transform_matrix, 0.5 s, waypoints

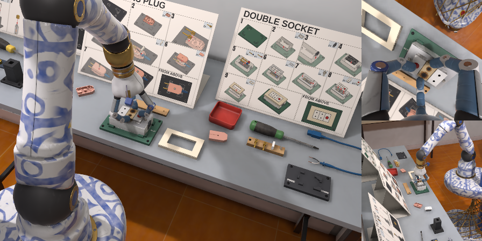R 417 184 51, 9 -19 -98, -44 87 -22, 36, tips 0 -21 129, 26 11 132, -26 11 132. Base. Camera -63 -413 798, 53 47 -70, 72 -69 9
matrix: -0.895 -0.435 0.094 0.417 -0.445 0.874 -0.194 0.184 0.002 -0.215 -0.977 0.051; gripper: 0.036; thumb: 0.000 -0.021 0.129; index: 0.026 0.011 0.132; middle: -0.026 0.011 0.132
base: 0.000 0.000 0.000

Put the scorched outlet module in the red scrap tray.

matrix: -0.896 -0.435 0.094 0.416 -0.445 0.875 -0.193 0.186 0.002 -0.214 -0.977 0.055; gripper: 0.019; thumb: 0.000 -0.020 0.129; index: 0.012 0.007 0.125; middle: -0.013 0.008 0.126
